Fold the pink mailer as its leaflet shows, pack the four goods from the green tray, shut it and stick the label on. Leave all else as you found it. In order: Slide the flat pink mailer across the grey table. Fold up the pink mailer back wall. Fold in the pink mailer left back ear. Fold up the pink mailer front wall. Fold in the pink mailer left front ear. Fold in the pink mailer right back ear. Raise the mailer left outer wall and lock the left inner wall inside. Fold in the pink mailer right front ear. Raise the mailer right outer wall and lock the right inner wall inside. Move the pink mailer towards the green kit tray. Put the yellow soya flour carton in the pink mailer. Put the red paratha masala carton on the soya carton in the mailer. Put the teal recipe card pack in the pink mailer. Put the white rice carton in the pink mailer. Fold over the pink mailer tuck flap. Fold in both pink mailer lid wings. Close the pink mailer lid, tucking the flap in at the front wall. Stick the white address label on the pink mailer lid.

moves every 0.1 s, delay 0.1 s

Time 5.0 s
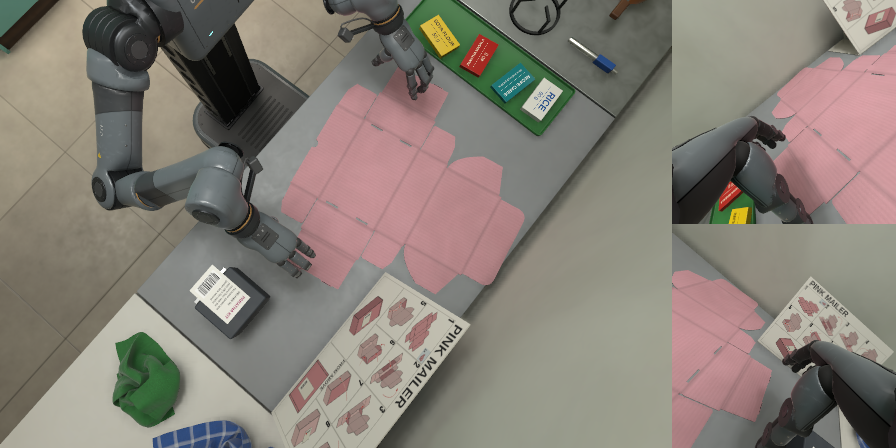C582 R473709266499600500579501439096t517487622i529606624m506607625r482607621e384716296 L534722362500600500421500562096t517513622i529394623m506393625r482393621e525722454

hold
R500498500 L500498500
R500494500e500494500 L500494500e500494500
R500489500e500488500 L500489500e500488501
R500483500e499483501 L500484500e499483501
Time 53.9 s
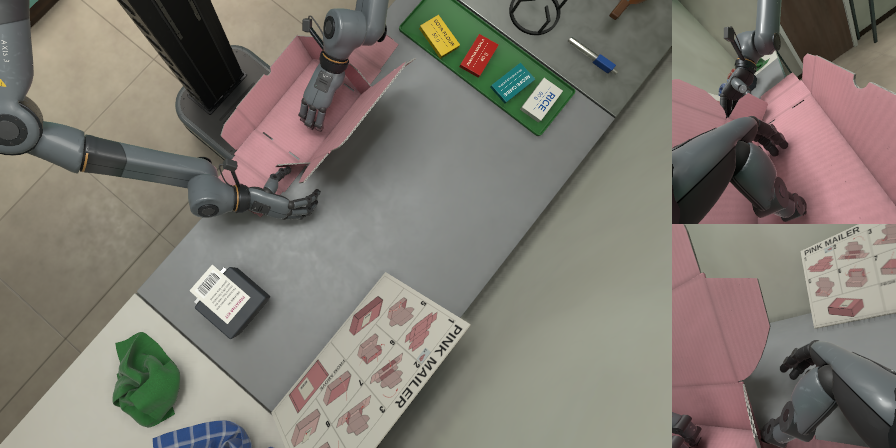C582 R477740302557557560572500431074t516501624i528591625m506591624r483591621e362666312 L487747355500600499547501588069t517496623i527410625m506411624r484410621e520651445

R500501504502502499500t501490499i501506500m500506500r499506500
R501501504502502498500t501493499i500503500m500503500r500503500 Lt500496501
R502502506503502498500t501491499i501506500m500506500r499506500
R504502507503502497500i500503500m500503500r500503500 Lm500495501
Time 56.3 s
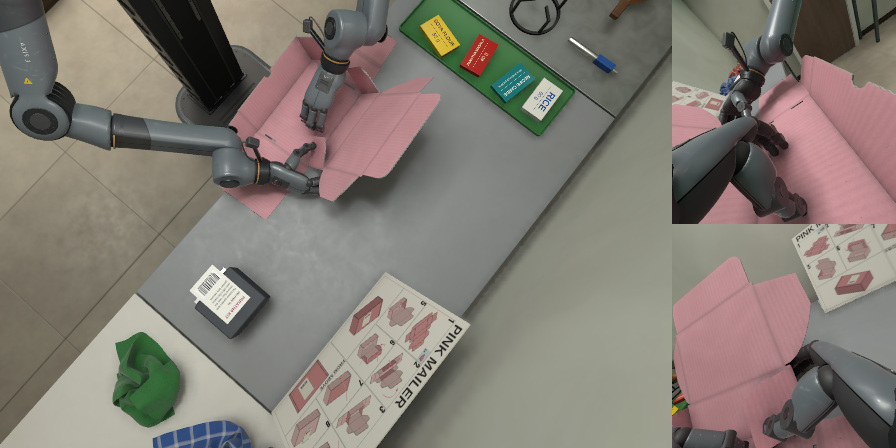C582 R490741317567542561564509424070t517507624i528591625m506596625r483592621e364682325 L487747355500600499546501589070t517497624i527411625m506411624r484410621e520651445

R508498500499499500500i500498500m500496500 Lt500495500i500501500m500501500
R507498501 Lt500493500i500502500
R506498500t501504500i500498500r500498500 Lt500491500i500503500
R506498500i500498500m500498500r500498500 Lt500492500
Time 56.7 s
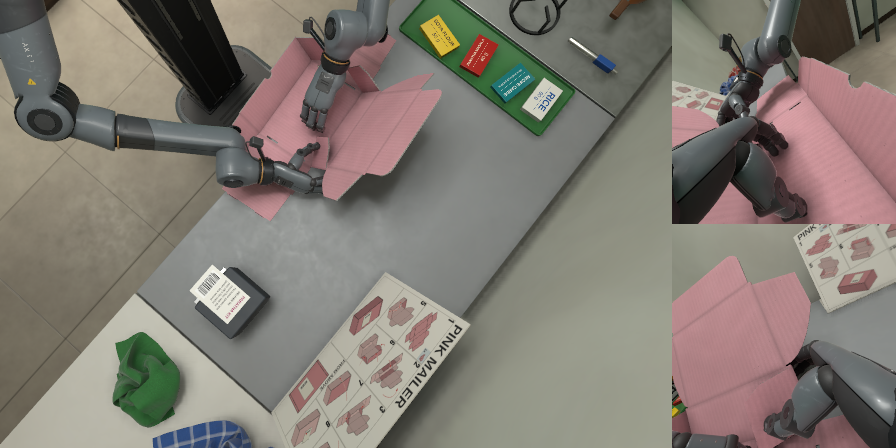C582 R492741317567542561564509424065t516510624i527590625m506592625r484589621e366683325 L488747354500600499546501589070t517498624i527411625m506411624r484410621e520651445

R507498501t501504500i500498500r500498500 Lt500494500i500502500
R506498501i500498500m500498500r500497500 Lt501495500
R501498501t500504500i500498500m500498500 Lt501496500i500501500
R496498501497499499500t500504499i500497500m500497500r500497500 Lt501496501i500500501m500499501
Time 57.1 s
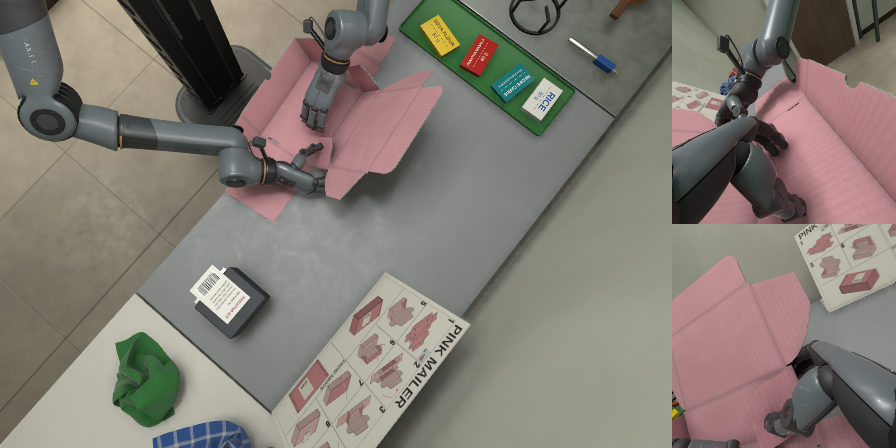C582 R493741317567542561564509424060t517512624i527588625m506590625r484586621e367683325 L488747355500600499546501589069t516497623i527412624m506412624r484410621e520651445

R492499501496499498500t500504499 Lt500497501
R491500501496500498500t500504500i500497500m500497500r500497500
R490501501497500499500t500504500i500497500m500497500r500497500
R490501500498500499500i500497500m500497500r500497500
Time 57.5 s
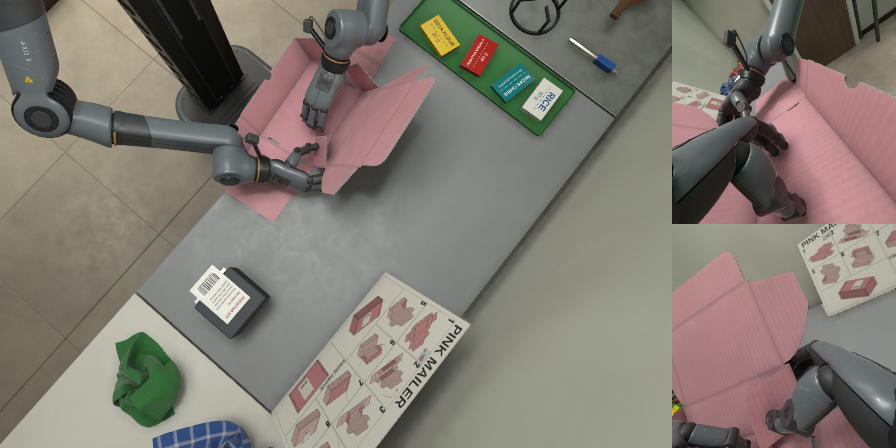C582 R490740318568543560565504424053t517516624i527585625m506587625r484583621e364684327 L488747355500600499546501589069t516497624i527412625m506412624r484410621e520651445

R490501500498500499500t500499500i500499500r500499500 Lt501495500i500501500
R491502501497500499500t499495500r500502500 Lt501494500m500501500
R492502501497499499500t499488500i500505500m500504500r499507500 Li500502500
R493502502498499499500t500492500i500501500m500499500r500503500 Li500501500m500500501
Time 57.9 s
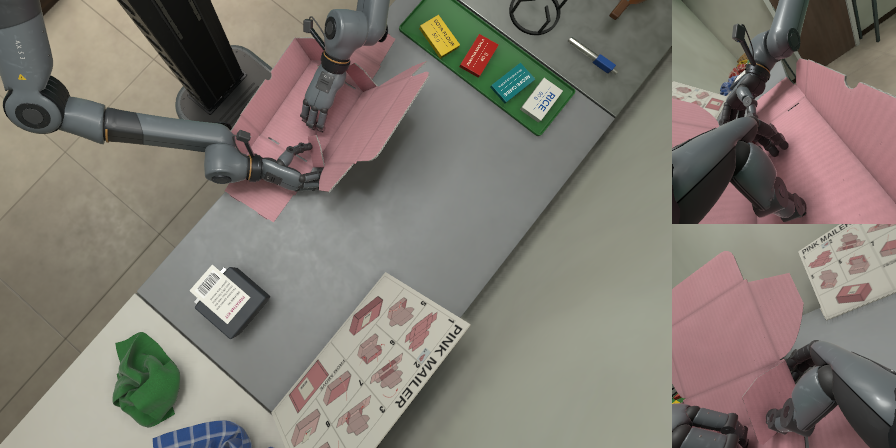C582 R486741319568544558565501424051t517516624i527584625m506585625r484581621e360684329 L488747355500600499546501589069t516497624i527412625m506412624r484410621e520651445

R493502502498499499500t500488500i501506500m500505500r499507500 Lt501496500
R494502502498498499500t500493500i500502500m500501500r500502500 Lm500499500
R494502502498498499500t500490500i501508500m500508500r499508500 Lt501497500i500499500
R494502502498498499500t500497500i500504499m500504500r500503500
